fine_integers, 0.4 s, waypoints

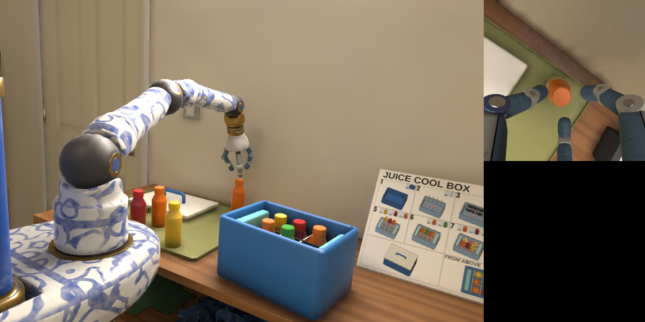R 768 94 181, 33 4 -94, 12 -99 0, 47, tips 0 -32 147, 27 16 146, -27 16 147. Base. Camera -398 -620 493, 84 51 -20, 53 -85 6
76846,9373,18118,-30732,-1776,-5178,4695,0,-3181,14697,2700,1550,14639,-2714,1596,14673,0,0,0

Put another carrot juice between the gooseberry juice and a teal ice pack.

76794,9286,13962,-30730,-1780,-5207,3797,0,-2781,14647,2350,1350,14589,-2364,1396,14623,3,-4,-1
